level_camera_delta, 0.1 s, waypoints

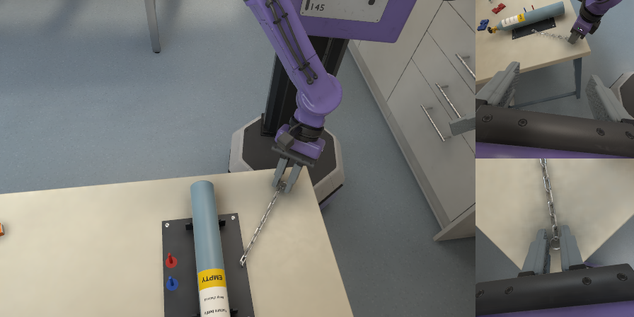R 139 659 411, -21 89 -41, -88 0 47, 19. L 419 444 371, -83 55 -9, 13 34 93, 94. Base. Camera 676, 5 81 58, 100 -6 0

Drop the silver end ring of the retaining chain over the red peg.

R500502499500500500481 L500500499 B500500500
